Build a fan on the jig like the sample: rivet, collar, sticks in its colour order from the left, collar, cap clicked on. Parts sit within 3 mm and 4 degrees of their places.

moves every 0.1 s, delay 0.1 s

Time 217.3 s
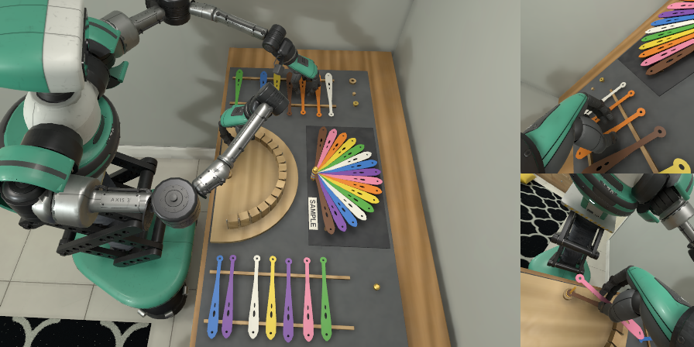C558 R480715408500600500406500535007t516535625i524558626m506557626r490541560l478540555e454677340 L533732471500600500400500507020t515471624i524435626m506436626r490460566l479461559e431676508

R501513501500497500500t499506498
R500513500
R500512500
R500508500
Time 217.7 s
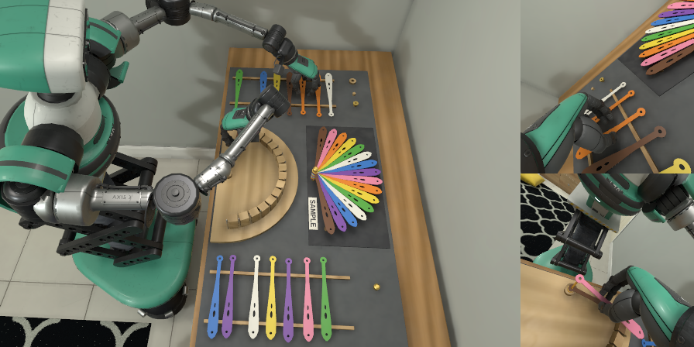C558 R481720409500600500405500532007t515535625i524558626m506557626r490541560l478540555e454679341 L533732471500600500400500507020t515471624i524435626m506436626r490460566l479461559e431676508

hold
hold
R499500500
hold
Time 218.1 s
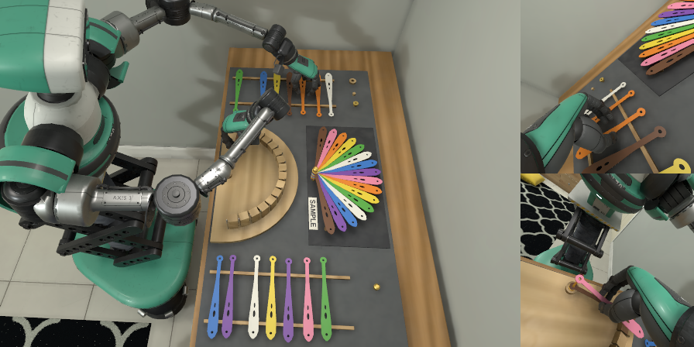C558 R481721409500600500405500532007t515535625i524558626m506557626r490541560l478540555e454679341 L533732471500600500400500507020t515471624i524435626m506436626r490460566l479461559e431676508

R500500500
hold
R500500500500499500500
R499501500 L500501500
R499503500501499500500 L500502500
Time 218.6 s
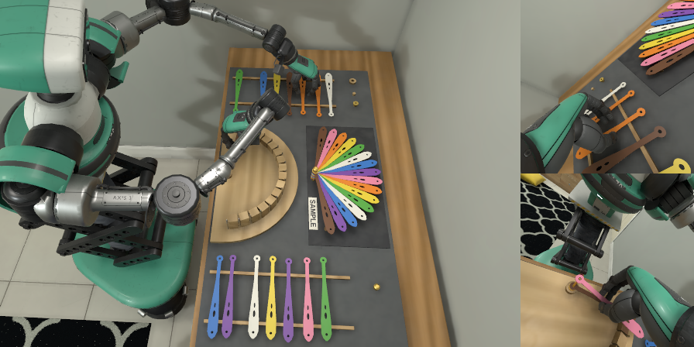C558 R481722409500600500405500531007t515535625i524558626m506557626r490541560l478540555e454679341 L533732471500600500400500507020t515471624i524435626m506436626r490460566l479461559e431676508

R500507500 L500506500
R500511500501499499500 L499510500
R499513500501499499500 L499513500
R499513500t501505499m500497498 L500512500
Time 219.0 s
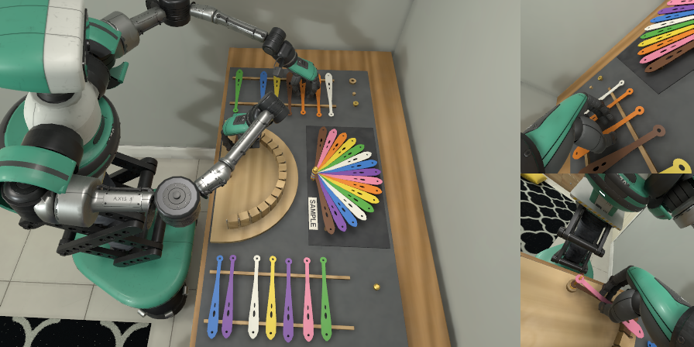C558 R480726409501600501405500530007t515535625i524558626m506557626r490541560l478540555e453682341 L533736472500600500400500507020t515471624i524435626m506436626r490460566l479461559e431677508

R500509500t500502500i500499500m500499500 L500508500
R500505500t500499500i500501500m500501500 L500504500t500497500i500504500m500504500
Rt500499500i500502500m500502500 Lt500495500i500507500m500506500
Rt500498500i500502500m500502500 L500502500
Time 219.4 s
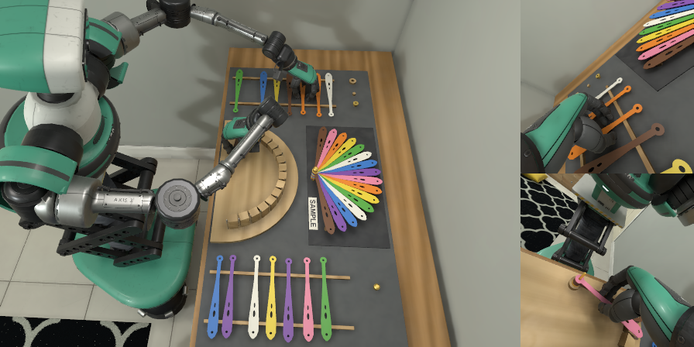C558 R480728409501600502405500530010t515533625i524559626m507558626r490541560l478540555e453683341 L533738471500600500400500507016t515469624i524437626m506439626r490460566l479461559e432678508

Rt500498500i500503500m500503500 Lt500495500i500508499m500506500
Rt500495500i500506500m500506500r500500501l500500501 Lt500496500i500509499m500506500
Rt500497499r500500502l500499502 Lt500499500i499509499m500501499
Ri499503499m500503499l501499503 Lt500498499i499502499m500503498
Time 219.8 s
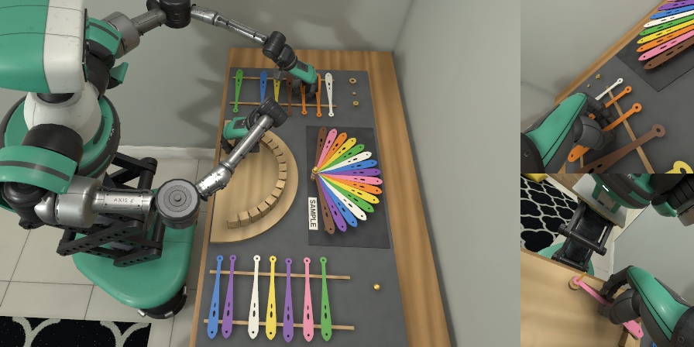C558 R480728409501600502405500530019t515530625i524564626m507564626r490541561l478540556e453683341 L533738471501600500400501507008t515467625i525444627m506443626r490460566l479461559e432678508

Rr500500502 Lt501494498i499502498m500503498r500500498l500500499
Rr500500502l500500502 Lr500500497l500500498
Rl500500502 Li499503499l500500497
R500499500i500499500r500500502 Lr500500497
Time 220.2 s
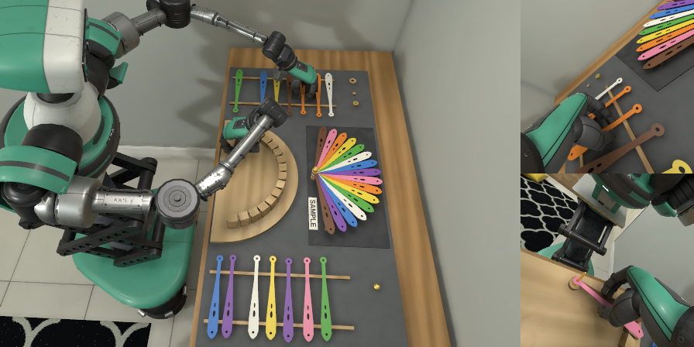C558 R480728409501600502405500530020t515530624i523565625m507564625r490541564l478539559e453683341 L533738471500600500400500507007t515466624i524444626m506443625r491460563l479461557e432678508

R500494499
R501487498500502500500 L499501500
R503478492500508500500r500499501e501489487 L499497500r499499499l500499499
R504473483500514500500e500488474 L498491499
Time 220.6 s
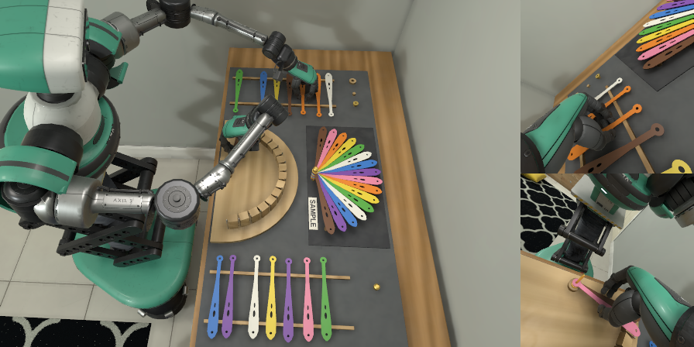C558 R481724408501600502406500534020t515530624i523564625m507564625r490541565l479539560e453681339 L533738471500600500400500507007t515466624i524444626m506443625r490460561l479461556e432678508

R507477472500522500500e496493459 L493476492500502500500
R508487464500529500500e492500450 L485463482500505500500
R509495460500533500500e486503445 L476455468500508500500
R509499459500534501500e481503446 L467457458500510500500
